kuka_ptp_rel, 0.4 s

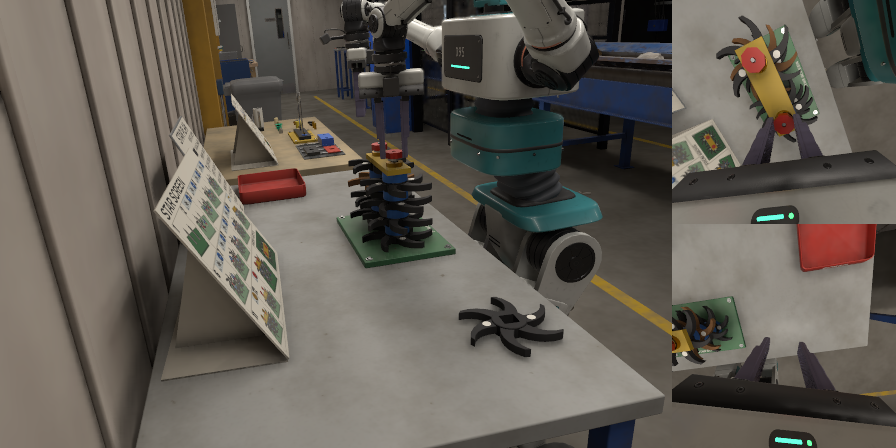R joints 141 67 -118 129 -64 94 75, 317 -278 1052, 0 0 -100, -29 -96 0, 52. L joints 135 27 -120 121 -56 67 150, 340 97 1015, 0 0 -100, -96 27 0, 34. Torso joints 360. Base. Camera 657 1160 1272, -16 -92 -35, -98 20 -8

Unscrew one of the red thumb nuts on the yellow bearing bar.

R: PTP_REL {A1 0.07, A2 0.20, A3 0.00, A4 0.13, A5 -0.03, A6 0.06, A7 -0.01}
L: PTP_REL {A1 0.15, A2 -0.17, A3 0.03, A4 0.13, A5 0.09, A6 -0.14, A7 1.00}
L: GRIP(47.4)
